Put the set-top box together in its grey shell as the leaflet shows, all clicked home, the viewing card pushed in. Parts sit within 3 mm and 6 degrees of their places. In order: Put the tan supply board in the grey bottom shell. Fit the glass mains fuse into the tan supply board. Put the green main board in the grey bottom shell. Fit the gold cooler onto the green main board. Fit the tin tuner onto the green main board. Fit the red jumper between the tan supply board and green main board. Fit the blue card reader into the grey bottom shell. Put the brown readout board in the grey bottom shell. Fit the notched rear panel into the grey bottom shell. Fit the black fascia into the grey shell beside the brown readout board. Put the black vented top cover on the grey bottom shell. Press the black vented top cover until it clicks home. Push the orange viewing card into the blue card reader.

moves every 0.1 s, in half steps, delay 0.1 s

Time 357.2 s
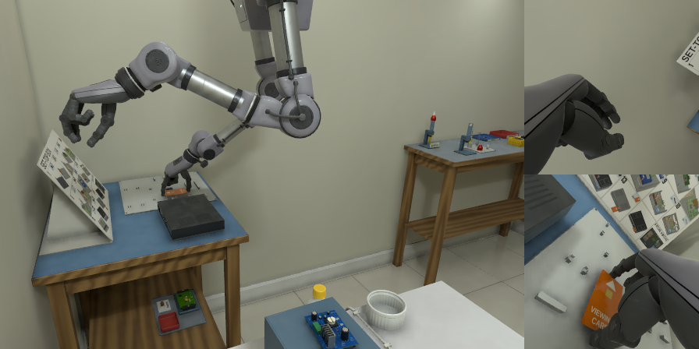C520 R418635584491598520406498466054t515502624i525598626m505544566r488542559l473538554e508538584 L410545438468593481594533505015t515468624i522438625m505439626r489460566l473463560e521538464

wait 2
Rt501506501i499494501l500501499
Rt501502500i500498500l500500499
Rt500499500i500501500l500499500
Rl500499501
Rt500499500i500501500
Rt500499500i500501500
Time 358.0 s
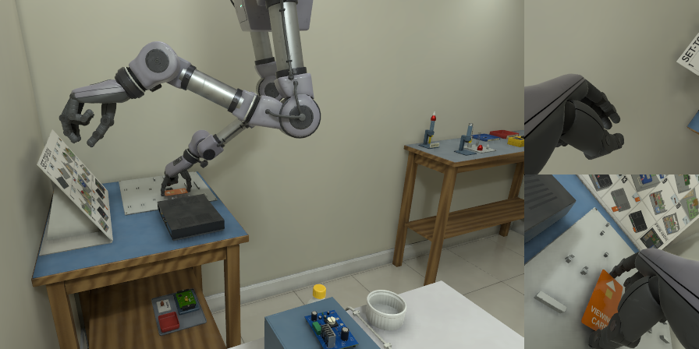C520 R418635584491598520406498466056t515501624i525599625m505544566r488542559l473538554e508538584 L410545438468593481594533505015t515468624i522438625m505439626r489460566l473463560e521538464

Rt500497500i500502500
Rt500493500i501505499m500500502r500499502l500500501
Rt500492500m500500505r500499504l500500503
Ri500501500m500500506r500499505l500500504
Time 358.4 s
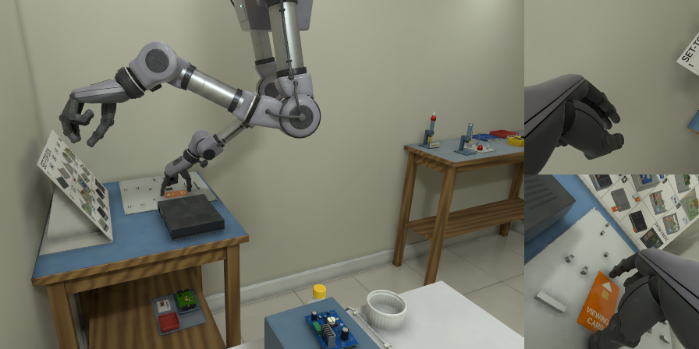C520 R418635584491598520406498466061t515497624i526602625m505544566r488542559l473538555e507538584 L410545438468593481594533504015t515468624i522438625m505439626r489460566l473463560e521538464

Rm500500505r500499505
Ri500498501m500500504l500500502
Ri500497501
Rr500500501l500500501
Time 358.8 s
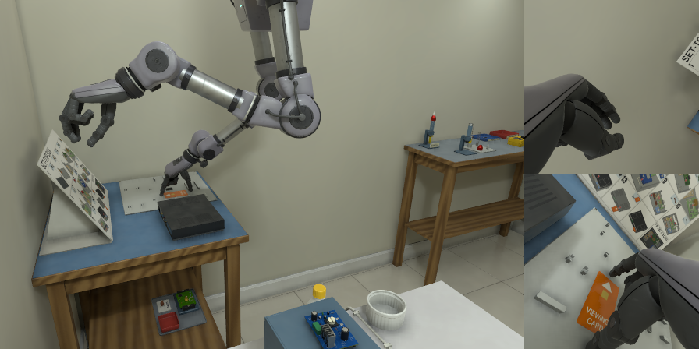C520 R418635584491598520406498466067t515491624i526603625m505544573r489540565l473538558e507538584 L410545438468593481594533505015t515468624i522438625m505439626r489460566l473463560e521538464

hold
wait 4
R500496500
R500490500
R501478498
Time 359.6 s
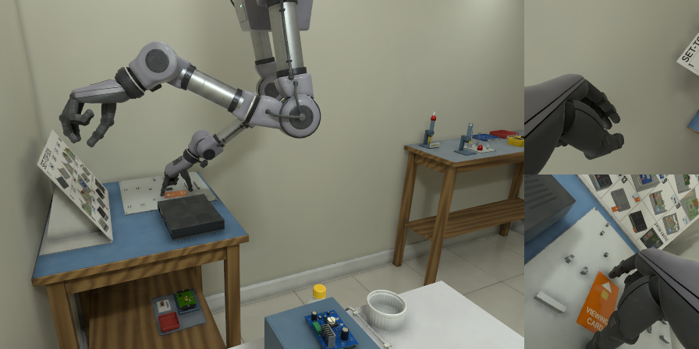C520 R418634584491598520406498466066t515491624i525601626m505544574r489540566l473538559e508538584 L410545438468593481594533505015t515468624i522438625m505439626r489460566l473463560e521538464

R501466498
R502458501
R499454502
R500462500
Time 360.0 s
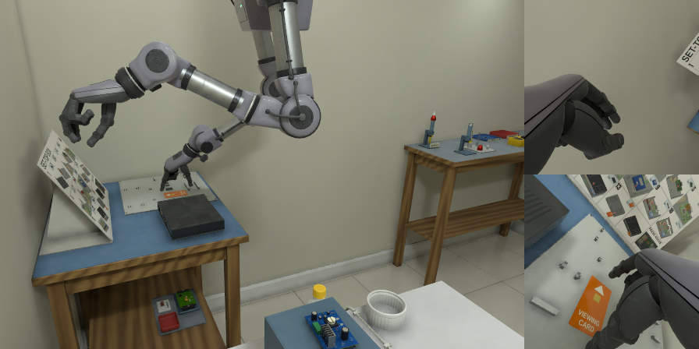C520 R418628584491598520406498466066t515491624i525601626m505544574r489540566l473538559e512537583 L410545438468593481594533504015t515468624i522438625m505439626r489460566l473463560e521538464

R500472500
R500486500
R500494500
hold
